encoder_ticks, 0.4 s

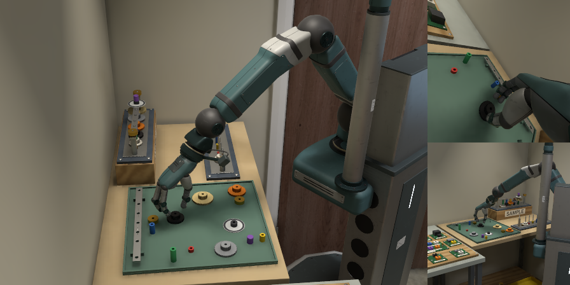R joints -78 28 98 17 0, 175 604 846, 0 0 -100, 21 98 0, 34, tips 15 23 124, 24 71 125, 7 71 125. Torso joints 470. Base. Camera -689 1231 1641, 65 -57 -49, -66 -75 0
1162,2370,3164,2239,2049,34,15,23,124,24,71,125,7,71,125,470,0,0,2048

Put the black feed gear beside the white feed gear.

1162,2380,3169,2223,2049,34,15,22,124,24,71,125,7,71,125,470,0,0,2048
